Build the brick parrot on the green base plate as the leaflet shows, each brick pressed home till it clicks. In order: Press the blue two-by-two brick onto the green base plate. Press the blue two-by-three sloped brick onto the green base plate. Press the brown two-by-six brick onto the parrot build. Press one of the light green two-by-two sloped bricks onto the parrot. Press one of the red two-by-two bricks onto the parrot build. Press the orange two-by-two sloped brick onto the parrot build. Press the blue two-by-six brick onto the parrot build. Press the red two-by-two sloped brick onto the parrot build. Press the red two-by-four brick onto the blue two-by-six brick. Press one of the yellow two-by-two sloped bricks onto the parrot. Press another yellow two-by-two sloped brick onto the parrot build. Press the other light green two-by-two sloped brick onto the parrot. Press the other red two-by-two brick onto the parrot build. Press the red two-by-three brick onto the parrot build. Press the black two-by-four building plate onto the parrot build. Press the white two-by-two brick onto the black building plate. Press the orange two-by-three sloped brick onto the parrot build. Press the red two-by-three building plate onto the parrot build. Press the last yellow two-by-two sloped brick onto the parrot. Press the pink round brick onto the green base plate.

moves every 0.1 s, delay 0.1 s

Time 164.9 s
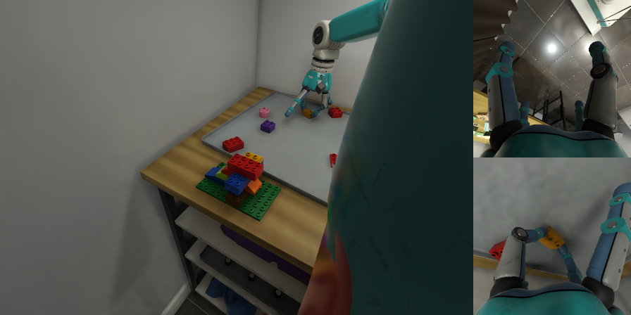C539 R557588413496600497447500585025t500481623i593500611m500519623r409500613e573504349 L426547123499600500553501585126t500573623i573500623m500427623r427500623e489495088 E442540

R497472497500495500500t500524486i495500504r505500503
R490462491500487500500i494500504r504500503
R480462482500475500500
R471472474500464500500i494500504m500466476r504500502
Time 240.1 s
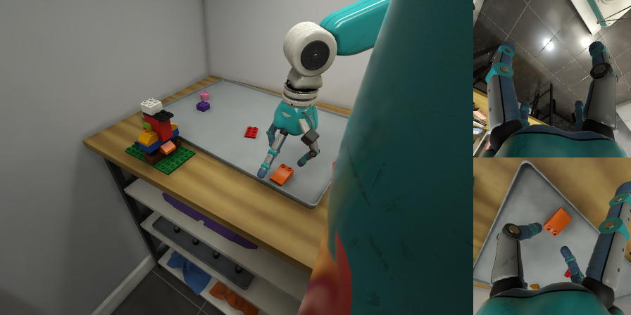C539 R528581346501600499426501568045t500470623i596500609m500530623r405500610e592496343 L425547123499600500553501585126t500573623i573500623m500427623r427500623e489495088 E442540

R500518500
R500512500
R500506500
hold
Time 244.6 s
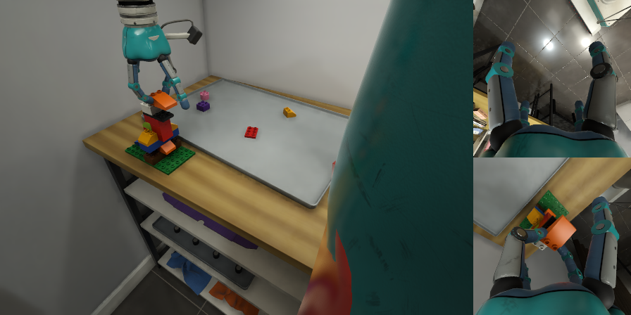C539 R460551361500600500444500417025t500481622i576500622m500520622r418500619e531496356 L426547123499600500553501585126t500573623i573500623m500427623r427500623e489495088 E442540

R502501500501499500500
R502503500
R501504500
R500505501
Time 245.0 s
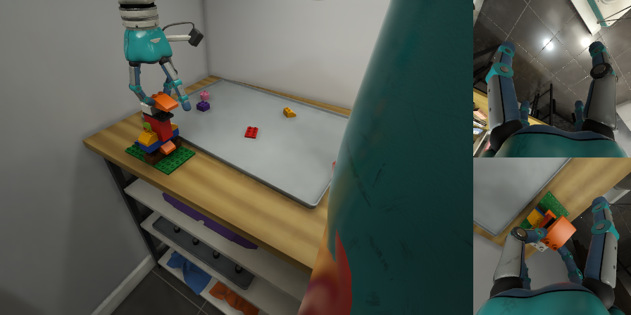C539 R460553361500600501445501416025t500481622i576500622m500520622r418500619e532497356 L425547123499600500553501585126t500573623i573500623m500427623r427500623e489495088 E442540

R499504501
R499504500
R499504500
R499504501
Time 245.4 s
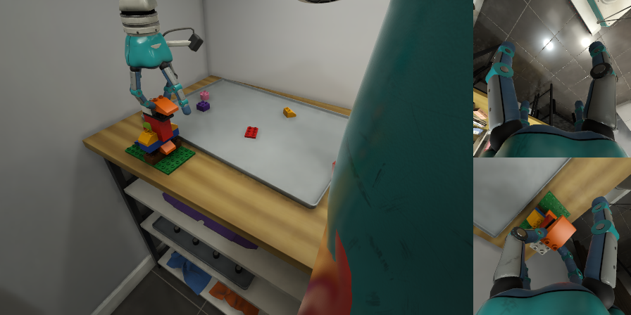C539 R460555362500600501445501417025t500481622i576500622m500520622r417500619e531498356 L426547123499600500553501585126t500573623i573500623m500427623r427500623e489495088 E442540

R499503501
R499502500
R500501499
R501501500
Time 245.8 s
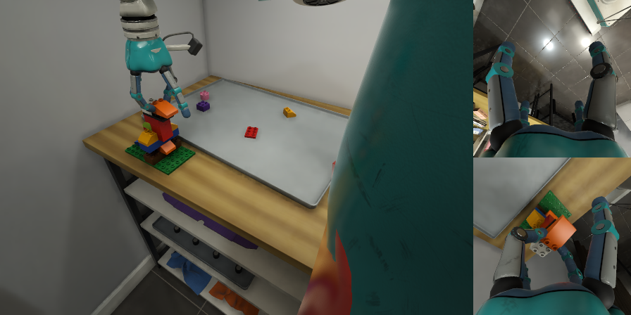C539 R459556362500600501445501416025t500481622i576500622m500520622r417500619e531498355 L426547123499600500553501585126t500573623i573500623m500427623r427500623e490495088 E442540

R501502500
R500503500
R500504500
R500505500
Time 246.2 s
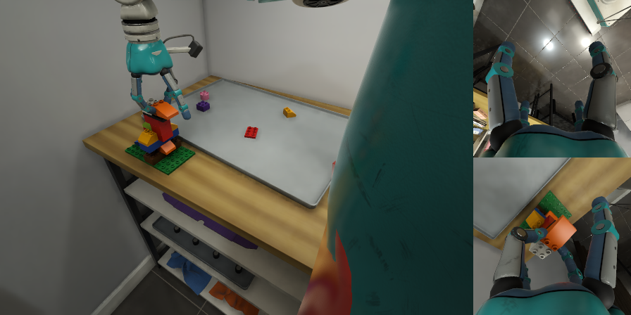C539 R459557362500600501445501416025t500481622i576500622m500520622r417500619e531499355 L425547123499600500553501585126t500573623i573500623m500427623r427500623e489495088 E442540

R500508500
R500509500
R501510500
R500511500
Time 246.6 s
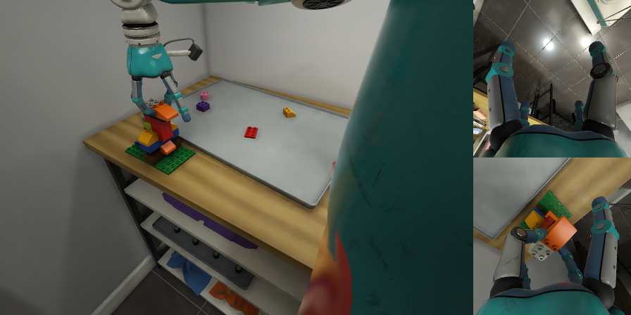C539 R459559362500600501445501416025t500482622i576500622m500520622r417500619e530499355 L425547123499600500553501585126t500573623i573500623m500427623r427500623e489495088 E442540

R500513500499500499500
R500499501500500500500
R500499501
hold
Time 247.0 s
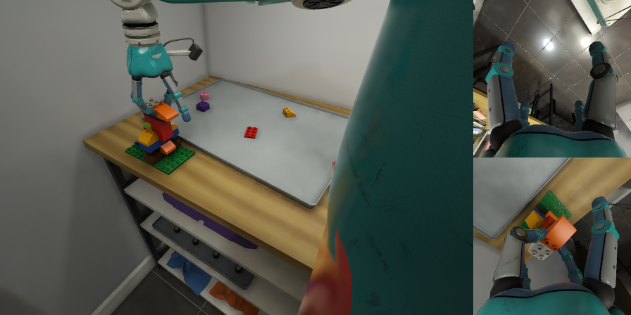C539 R459558362500600501445501416025t500481622i576500622m500520622r417500619e531499355 L426547123499600500553501585126t500573623i573500623m500427623r427500623e490495088 E442540

hold
hold
R500501500499500499500
R501500499t500515492m500477488r499500499
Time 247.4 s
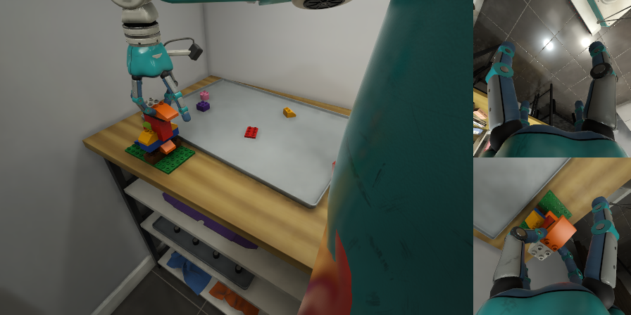C539 R459558362500600501445501416025t500481622i576500622m500520622r417500619e530499355 L425547123499600500553501585126t500573623i573500623m500427623r427500623e489495088 E442540

R500500498t500504499m500494498r499500500
R500499497t500499500m500501500
R500498498t500498500m500502500r499500499
R500497499t500497500m500503500
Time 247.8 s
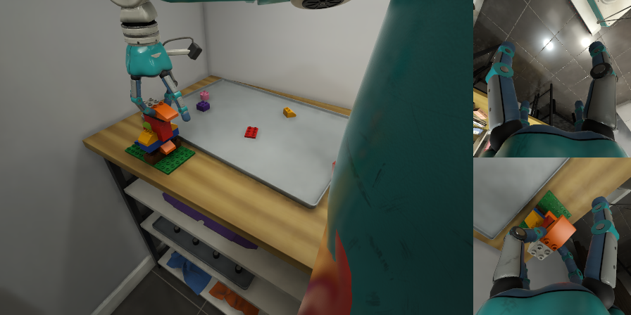C539 R459558361501600501445501416029t500478622i576500622m500521622r417500619e530499355 L426547123499600500553501585126t500573623i573500623m500427623r427500623e489495088 E442540

R500496500t500495500i503500499m500505500r499500499
R500493500t500493500i511500494m500507500r493500495
R501488500i511500493m500506501r490500493
R501485501t500497501i509500494r490500492
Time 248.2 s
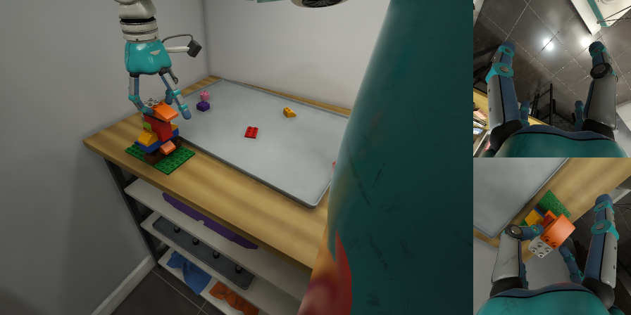C539 R459556361501600501445501417042t500472622i584500618m500527622r412500615e530498355 L426547123499600500553501585126t500573623i573500623m500427623r427500623e489495088 E442540

R501486501i509500494r492500494
R501489501i509500493
R500493500m500501500
R500497500i504500496r499500499
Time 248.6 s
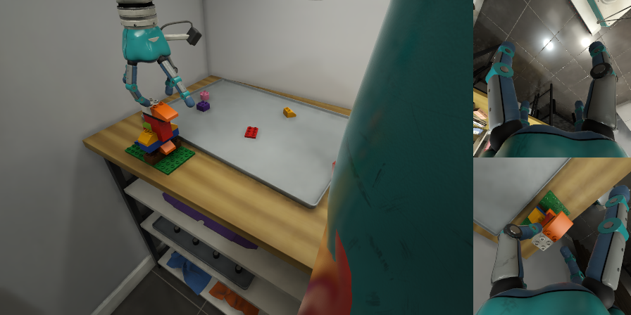C539 R459551362501600501445501417045t500471623i594500611m500529623r404500609e531496356 L426547123499600500553501585126t500573623i573500623m500427623r427500623e489495088 E442540

hold
hold
Rt500499500i501500499m500501500
Rt500491502m500508502r498500498
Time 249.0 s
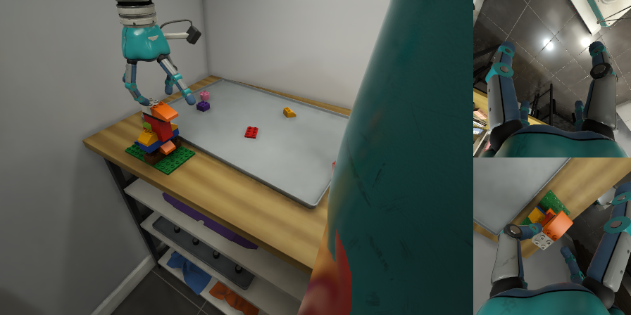C539 R459551362501600501445501416045t500471623i596500609m500530623r405500610e531496356 L426547123499600500553501585126t500573623i573500623m500427623r427500623e489495088 E442540

Rt500480504m500523504
Rt500468502m500535502
Rt500466498m500534498
Rt500476496m500523496
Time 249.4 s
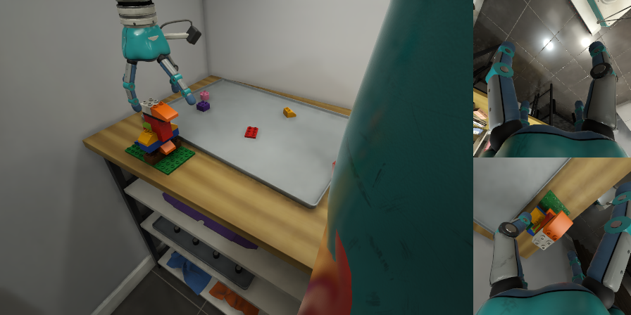C539 R459551362501600501445501416109t500439627i596500608m500562627r405500610e531496356 L426547123499600500553501585126t500573623i573500623m500427623r427500623e490495088 E442540

Rt500487496
hold
Rt500499499
R502496500t500507500m500495499
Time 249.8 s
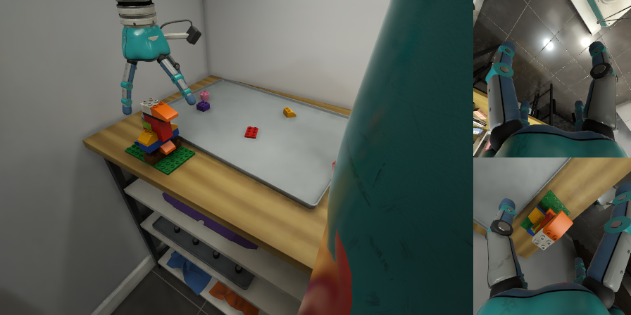C539 R459551362501600501445501416126t500427623i596500608m500572624r405500610e531496356 L426547123499600500553501585126t500573623i573500623m500427623r427500623e490495088 E442540

R505488502500503500500t500514500m500488499
R514483508500510500500t500513500
R532486517500522500500t500509500m500489500
R550494525499533500500t500506500m500488500
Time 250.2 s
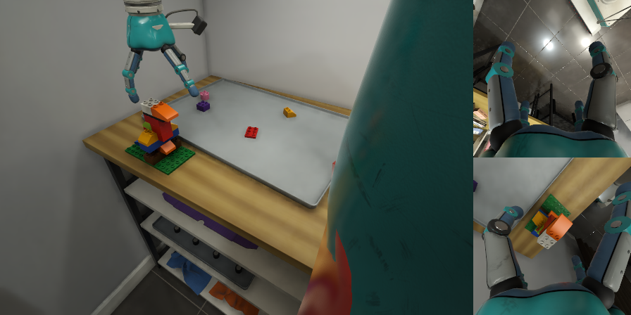C539 R466546366501600501432501427105t500441623i596500608m500560623r405500610e538493358 L426547123499600500553501585126t500573623i573500623m500427623r427500623e490495088 E442540

R559504530499538500500t500505500m500488500
R559515530500539500500t500505500m500488500r499500499
R553530527500536500500t500506500m500488497
R546542523500532500500t500507500m500488494
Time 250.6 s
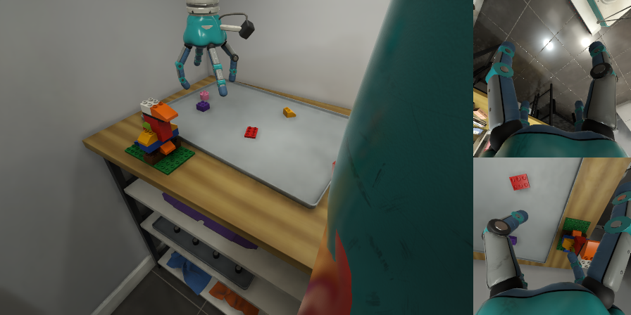C539 R490553378500600500404500474084t500448623i596500608m500545623r406500610e559492358 L425547123499600500553501585126t500573623i573500623m500427623r427500623e489495088 E442540

R541548521500528500500t500508500m500488491r498500498
R536546519500524500500t500508499m500487491
R530539516500520500500t500508497m500489494
R523530512500516500500t500509493m500496496
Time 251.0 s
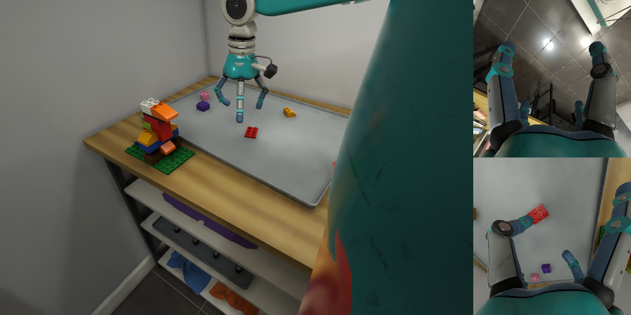C539 R506572386500600500401500510058t500458622i596500608m500529613r406500610e567498354 L425547123499600500553501585126t500573623i573500623m500427623r427500623e489495088 E442540

R517521508500511500500t500511490m500498498
R511513505501507500500t500512491m500498499
R505506503501504500500t500509495m500499500
Rt500504501i500500501m500492497r499500499
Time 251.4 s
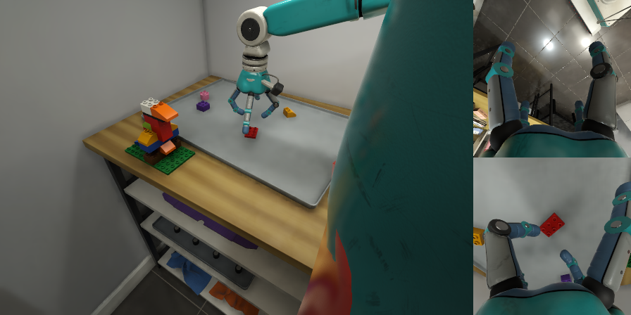C539 R511579389500600500403500523041t500472612i596500608m500527611r406500610e568500353 L425547123499600500553501585126t500573623i573500623m500427623r427500623e489495088 E442540

R500499500t500494503i501500500m500499500r498500498
Rt500499499m500500501
Rt500501497
R500501500t500504497
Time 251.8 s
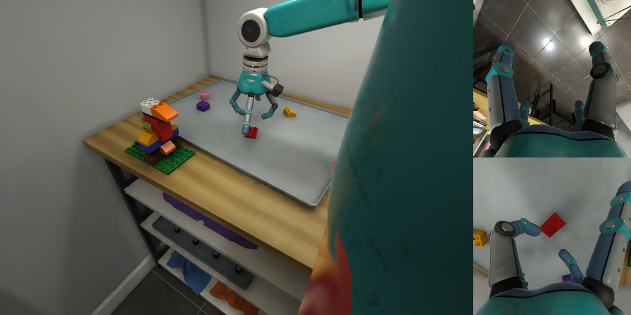C539 R511579389500600500403500523041t500471612i597500608m500525611r406500611e568500353 L426547123499600500553501585126t500573623i573500623m500427623r427500623e489495088 E442540

R500508500
R500516499t500502500r497500497
R501521499
R500522499
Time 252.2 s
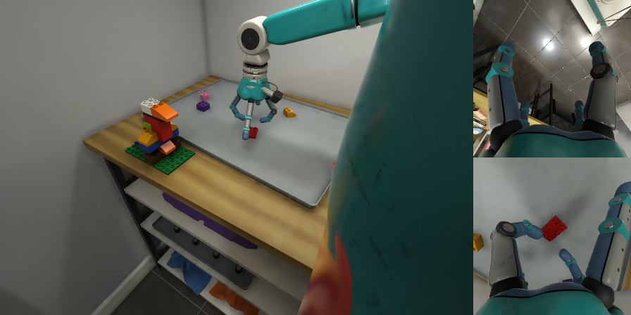C539 R511586388500600500403500523038t500474611i596500609m500525611r406500611e566504351 L426547123499600500553501585126t500573623i573500623m500427623r427500623e489495088 E442540

R500517500
R500510500
R500504500
R500501500
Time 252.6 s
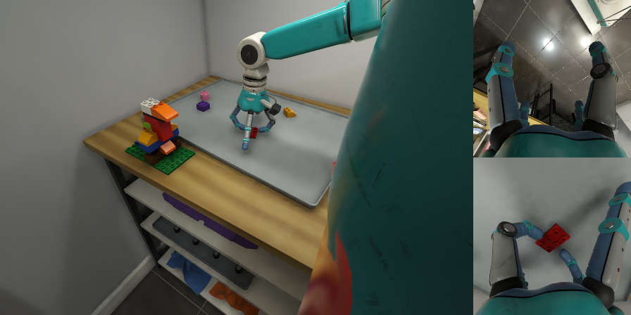C539 R511591388500600500403500523038t500474611i596500609m500525611r406500611e564507350 L426547123499600500553501585126t500573623i573500623m500427623r427500623e489495088 E442540

hold
hold
R500499500t500502500m500498500
Rt500505500m500495500
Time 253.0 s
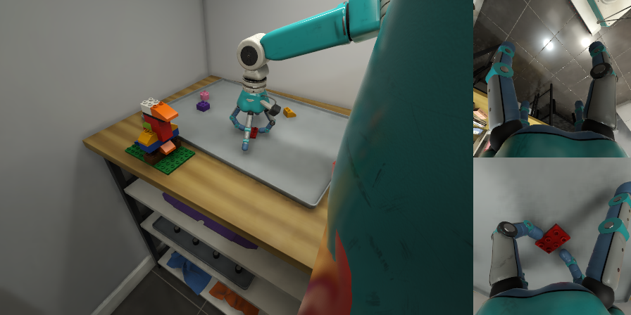C539 R511591388500600500403500523037t500474611i596500609m500525611r406500611e564507350 L426547123499600500553501585126t500573623i573500623m500427623r427500623e489495088 E442540

Rm500495500
Rt500504500m500495500
Rt500503500m500495500
Rt500503500m500495500
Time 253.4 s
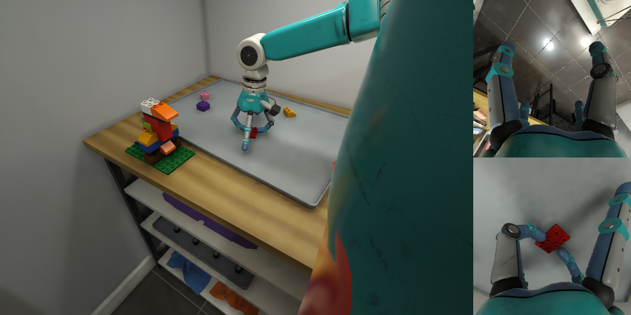C539 R511591389500600500403500523026t500480611i596500609m500519611r406500611e564507350 L426547123499600500553501585126t500573623i573500623m500427623r427500623e489495088 E442540

Rt500504500m500495500
Rt500504500m500495500
Rt500504500m500495500
Rt500503497m500493496r498500498
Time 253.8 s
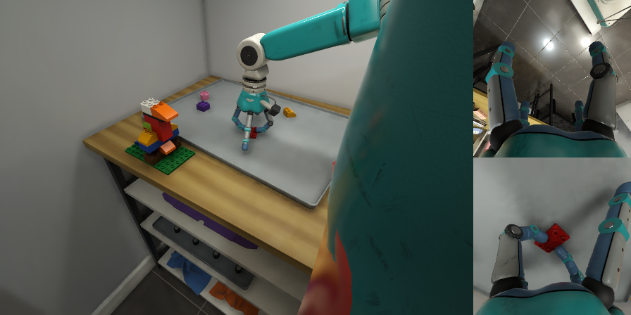C539 R511591389500600500403500523020t500482612i596500609m500516612r406500611e564507350 L425547123499600500553501585126t500573623i573500623m500427623r427500623e489495088 E442540

Rt500509492i497500502m500485488r501500500
Rt500514488i495500504m500478480r503500502
Rt500515488i493500506m500478480r504500503
R500492500t500517488i495500504m500477480r503500502
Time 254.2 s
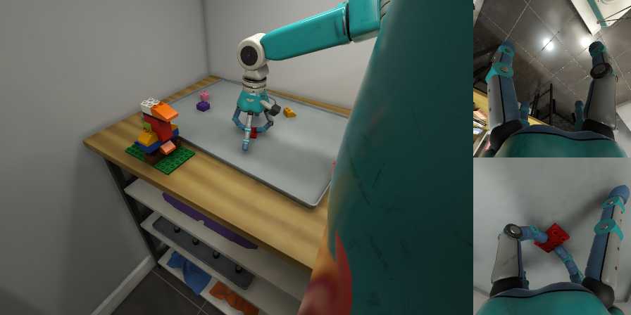C539 R511591389500600500403500523020t500482611i589500614m500515612r412500615e564507350 L426547123499600500553501585126t500573623i573500623m500427623r427500623e489495088 E442540

R500482500i497500502r502500501
R498467499500499500500i497500502r501500501
R495454497500496500500
R485446493500490500500i497500502
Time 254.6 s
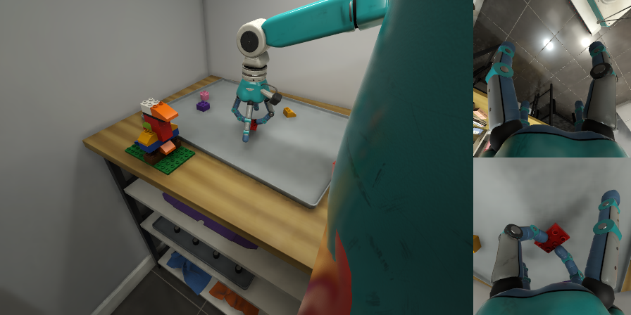C539 R510579388500600501402500520019t500482612i586500617m500515612r416500618e568501353 L426547123499600500553501585126t500573623i573500623m500427623r427500623e489495088 E442540

R472446488499483500500
R463448485499477500500
R459450483500474500500
R457453481500473500500
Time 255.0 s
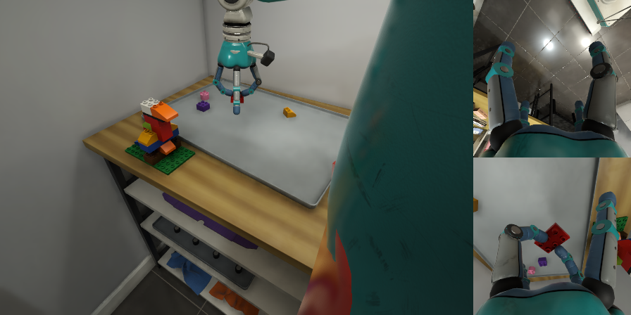C539 R496557382500600500401500490019t500482612i583500619m500515612r415500618e562493357 L426547123499600499553501585126t500573623i573500623m500427623r427500623e490495088 E442540

R455458479500472500500
R450469478500468500500
R445482476500465500500
R445493476499466500500
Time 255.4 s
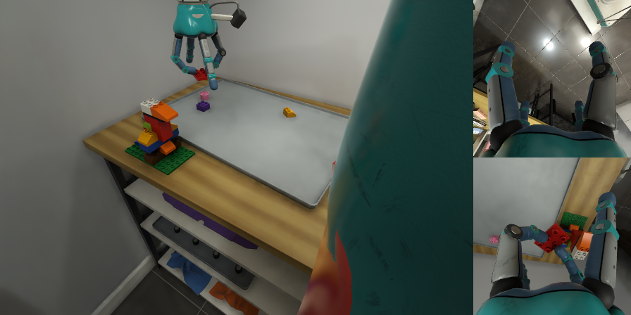C539 R474544373500600500416500446019t500482612i583500619m500515612r415500618e545492359 L426547123499600500553501585126t500573623i573500623m500427623r427500623e489495088 E442540

R449500478500469500500
R461507483500475501500
R473514488500482501500
R486517494500491500500
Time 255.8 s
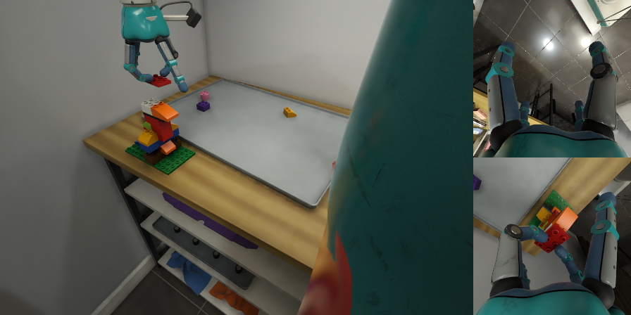C539 R457547365500600500442500418019t500482612i583500619m500515612r415500618e528494356 L426547123499600500553501585126t500573623i573500623m500427623r427500623e490495088 E442540

R495515497500497500500
R500509499
R501504500
hold
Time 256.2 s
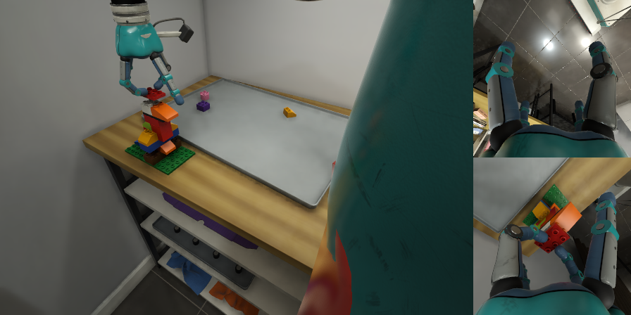C539 R455551365500600500444500417019t500482612i583500619m500515612r415500618e526497355 L426547123499600500553501585126t500573623i573500623m500427623r427500623e489495088 E442540

hold
R500499499
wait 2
R501499500
R500501499501500500500
R500502498502500499500
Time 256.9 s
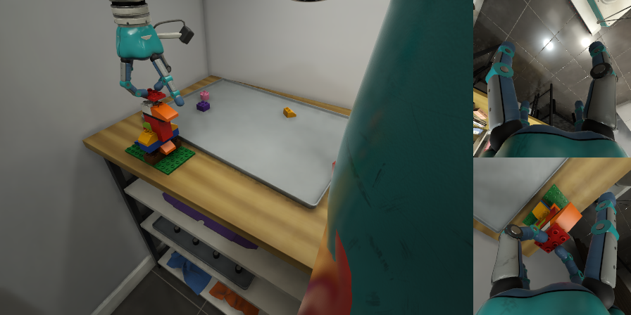C539 R455552364500600500444500417019t500482612i583500619m500515612r415500618e527497355 L426547123499600500553501585126t500573623i573500623m500427623r427500623e489495088 E442540

R500504497503500498500
R499503498503500499500
R500503499502500499500t500517486m500477481
R501502499
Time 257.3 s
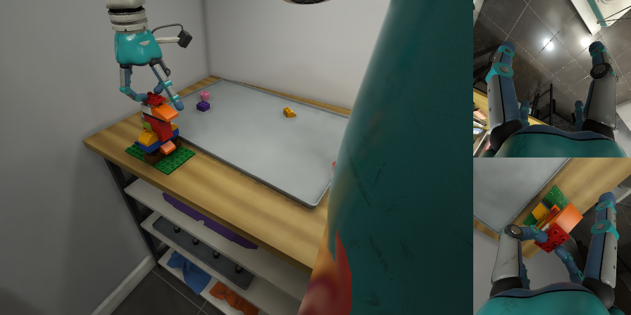C539 R455554364502600504445504417019t500482612i583500619m500515612r415500618e526497354 L426547123499600500553501585126t500573623i573500623m500427623r427500623e490495088 E442540

R500502500
R500502500
R500503500
R501505500
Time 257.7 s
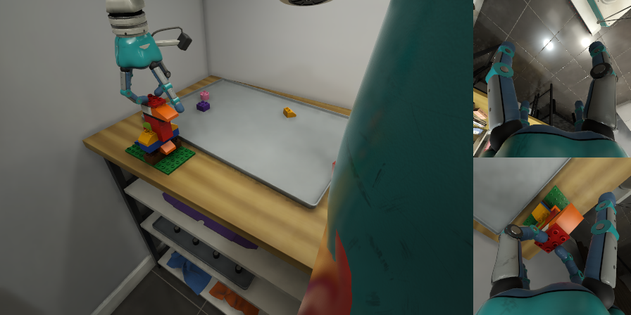C539 R455555364502600504444505417019t500482612i583500619m500515612r415500618e525498354 L425547123499600500553501585126t500573623i573500623m500427623r427500623e489495088 E442540

R501507500
R501509500
R500512500
R501513500
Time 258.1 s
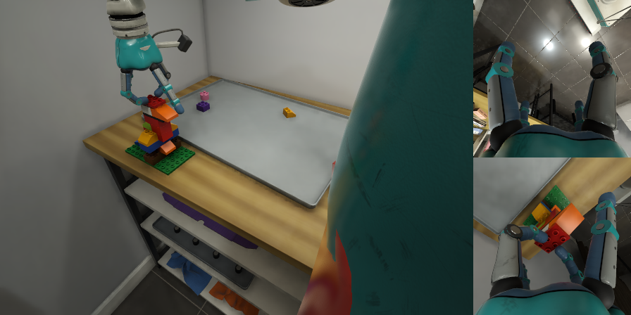C539 R455556364502600504444505417020t500482611i583500619m500516611r415500618e525499354 L425547123499600500553501585126t500573623i573500623m500427623r427500623e489495088 E442540

R501513500t500516488
R501515500
R501517500
R501519500
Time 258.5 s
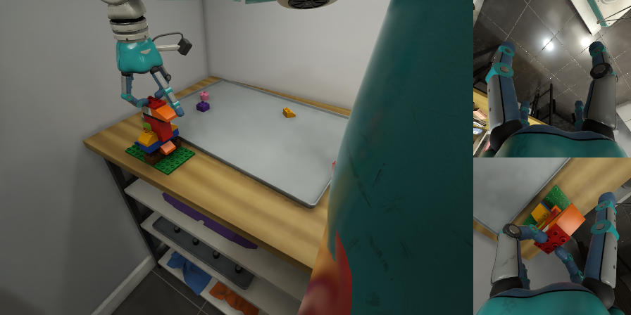C539 R454557364502600505444505417021t500481610i583500619m500515609r415500618e525499354 L425547123499600500553501585126t500573623i573500623m500427623r427500623e489495089 E442540

R501520500
R499500502500500500500t500517491m500477486
hold
Rt500517489m500477483
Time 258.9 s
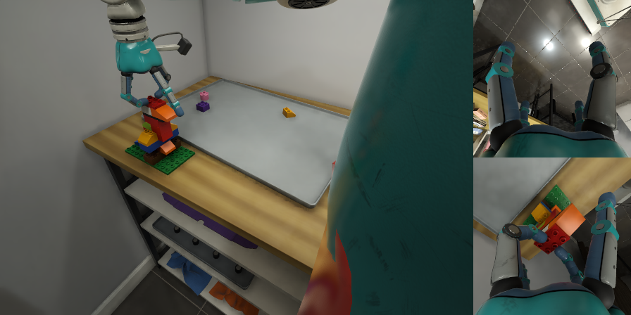C539 R454556364501600505444505417020t500481611i583500619m500515610r415500618e525498354 L426547123499600500553501585126t500573623i573500623m500427623r427500623e490495088 E442540

hold
hold
hold
Rt500511493m500485490
R501502500t500502499m500497499
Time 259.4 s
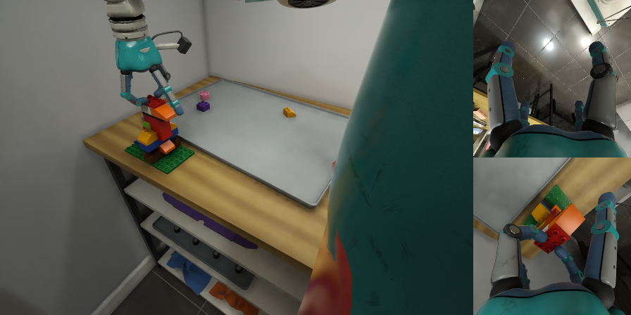C539 R454556364501600505444505417020t500481611i583500619m500515610r415500618e525499354 L425547123499600500553501585126t500573623i573500623m500427623r427500623e489495088 E442540

R501501500t500499500m500501500
Rt500497500m500503500
R501500500t500496500m500504500
Rt500493501i502500498m500508501r498500499
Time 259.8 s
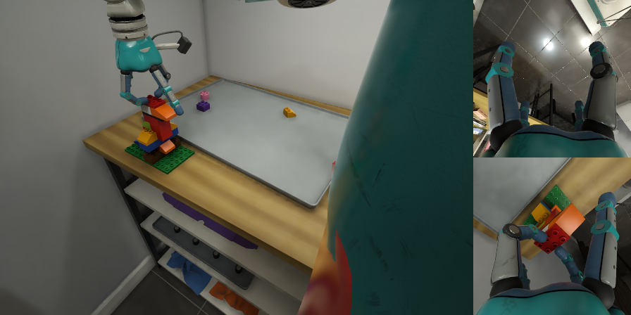C539 R454556364502600505444505417023t500479611i583500619m500516610r415500618e525499354 L426547123499600500553501585126t500573623i573500623m500427623r427500623e490495088 E442540

R500497499t500489501i507500495m500513501r495500496
R500494499t500493501i510500493m500512501r496500497
R500489500t500497499i510500493m500508500r491500493
R500485500i507500494m500503500
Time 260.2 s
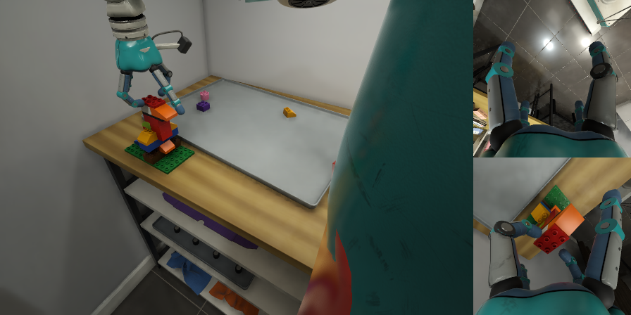C539 R454555364502600505444505417044t500470612i590500614m500528611r414500617e525498354 L426547123499600500553501585126t500573623i573500623m500427623r427500623e490495088 E442540

R500485500r494500495
R501487500i503500497r497500497
R501492500i502500498r497500497
hold
